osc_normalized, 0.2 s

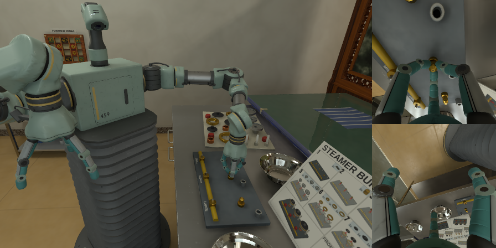R 367 -265 317, 0 0 -100, 0 100 0, 142, tips 0 -82 147, 71 41 147, -71 41 147. L 467 302 53, 0 0 -100, 43 90 0, 11, tips 0 12 146, 13 -8 146, -12 -7 145. Base. Camera 853 -349 641, -64 62 -45, 69 72 2

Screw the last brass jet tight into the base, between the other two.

[0.000, 0.000, 0.000, 0.000, 0.000, 0.000, -1.00, 0.000, 0.000, 0.000, 0.000, 0.000, 0.000, 0.000, 0.000, 0.000, 0.004, -0.003, -0.001, 0.000, 0.002, -0.688, 1.00, 0.000, 0.000, 0.000, 0.000, 0.000, 0.000, 0.000, 0.000, 0.000, 0.000, 0.000, 0.000]
